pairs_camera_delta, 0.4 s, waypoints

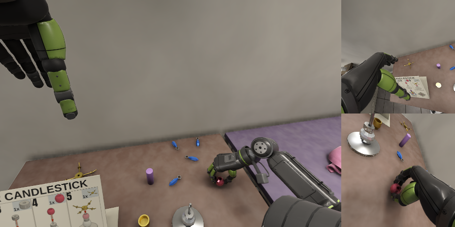R 195 263 643, -1 82 58, -97 -14 19, 27, tips 16 25 124, 24 66 125, 6 67 125, -10 41 62, -21 40 55. L -159 -32 238, 0 82 57, 59 47 -66, 96, tips 15 12 123, 21 -106 124, 4 -106 125, -13 -107 122, -28 -104 102. Base. Camera 624, 0 -82 -58

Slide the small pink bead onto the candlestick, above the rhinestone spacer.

R: position x=-33 y=-36 z=-54 rotation rx=+0.0 ry=-8.4 rz=-5.9 grip=-15 thumb thumb_x=+2 thumb_y=+18 thumb_z=-5 index index_x=-2 index_y=-10 index_z=-3 middle middle_x=+0 middle_y=-9 middle_z=-3 ring ring_x=+0 ring_y=+1 ring_z=-4 little little_x=+0 little_y=+1 little_z=-3 | L: position x=+0 y=+0 z=+0 rotation rx=+0.1 ry=+0.0 rz=+0.0 | base forward=+0 left=+0 turn_left=+0.0
